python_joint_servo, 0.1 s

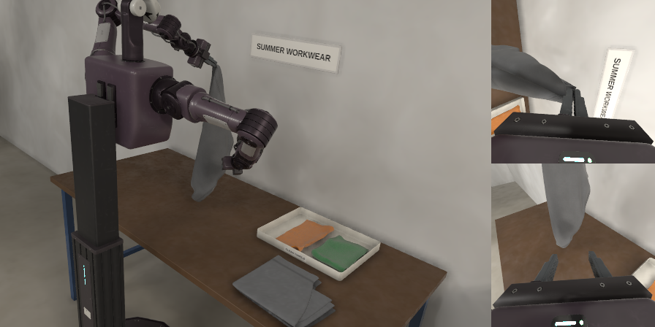R joints 19 89 -61 128 -5 6 55, 403 -169 1111, 47 70 -53, 83 -56 0, 60. L joints 148 34 -109 123 -72 -14 86, 536 93 1483, 88 -3 -47, 47 -2 88, 3. Torso joints 943. Base. Camera -802 -1220 1757, 72 59 -36, 65 -75 8
right.servo_j([0.324, 1.546, -1.064, 2.230, -0.080, 0.099, 0.955])
right.gripper.move(0.060)
left.servo_j([2.589, 0.593, -1.910, 2.146, -1.249, -0.249, 1.503])
left.gripper.move(0.003)
torso.move(0.943)
base.move(0.000, 0.000, 0.000)

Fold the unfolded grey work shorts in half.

right.servo_j([0.324, 1.547, -1.065, 2.231, -0.080, 0.099, 0.954])
left.servo_j([2.590, 0.593, -1.909, 2.148, -1.249, -0.251, 1.505])
left.gripper.move(0.005)
